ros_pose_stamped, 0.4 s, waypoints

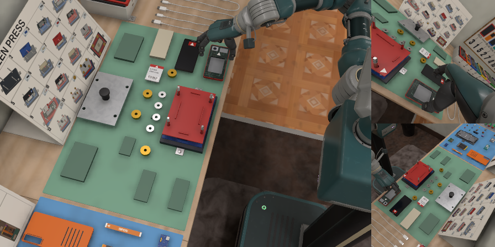R 443 -305 83, 1 0 -100, 100 3 1, 77, tips 15 1 124, 24 93 126, 6 93 125, -10 40 66, -21 39 59. Base. Camera 351 498 1051, 11 -48 -87, -97 -26 2
pose: {position: {x: 0.4435, y: -0.3050, z: 0.0825}, orientation: {x: 0.697, y: 0.717, z: 0.006, w: 0.005}}
gripper: {position: 0.0774}
thumb: {thumb_x: 0.0151, thumb_y: 0.0006, thumb_z: 0.1244}
index: {index_x: 0.0235, index_y: 0.0926, index_z: 0.1258}
middle: {middle_x: 0.0064, middle_y: 0.0933, middle_z: 0.1253}
ring: {ring_x: -0.0099, ring_y: 0.0398, ring_z: 0.0657}
little: {little_x: -0.0215, little_y: 0.0391, little_z: 0.0593}
base: {forward: 0.0000, left: 0.0000, turn_left: 0.000}

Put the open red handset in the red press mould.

pose: {position: {x: 0.4414, y: -0.3293, z: 0.0490}, orientation: {x: 0.693, y: 0.721, z: 0.005, w: 0.004}}
gripper: {position: 0.0777}
thumb: {thumb_x: 0.0149, thumb_y: 0.0000, thumb_z: 0.1249}
index: {index_x: 0.0237, index_y: 0.0920, index_z: 0.1256}
middle: {middle_x: 0.0059, middle_y: 0.0936, middle_z: 0.1253}
ring: {ring_x: -0.0100, ring_y: 0.0399, ring_z: 0.0655}
little: {little_x: -0.0213, little_y: 0.0391, little_z: 0.0593}
